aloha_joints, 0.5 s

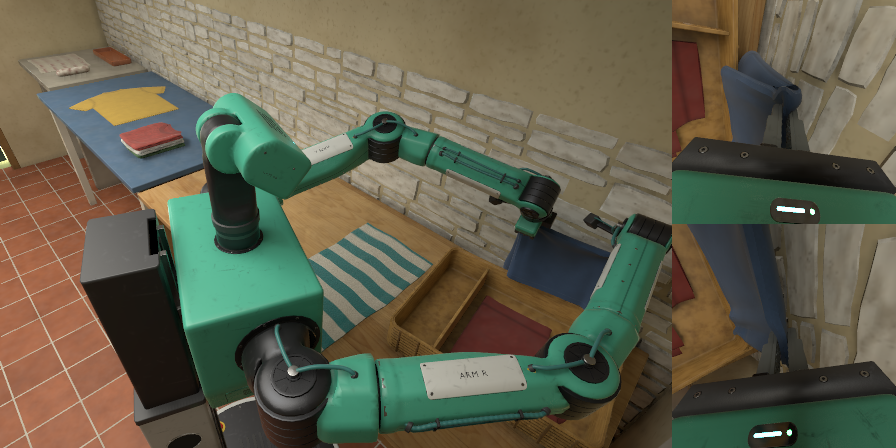R joints 92 20 -81 48 -94 58 -92, 909 -152 288, 56 31 -76, 67 37 65, 10. L joints 107 2 -109 61 74 -80 -1, 809 22 287, 56 30 -77, 67 37 64, 7. Torso joints 617. Base. Camera 1 -529 915, 32 72 -62, 93 -38 4
[1.870, 0.040, -1.908, 1.062, 1.288, -1.391, -0.009, 0.06, 1.613, 0.355, -1.413, 0.844, -1.642, 1.019, -1.598, 0.09, 0.617, 0.000, 0.000, 0.000]

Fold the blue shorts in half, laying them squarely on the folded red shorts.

[1.859, 0.041, -1.922, 1.170, 1.296, -1.406, 0.095, 0.04, 1.577, 0.474, -1.442, 1.045, -1.677, 1.015, -1.501, 0.06, 0.618, 0.000, 0.000, 0.000]
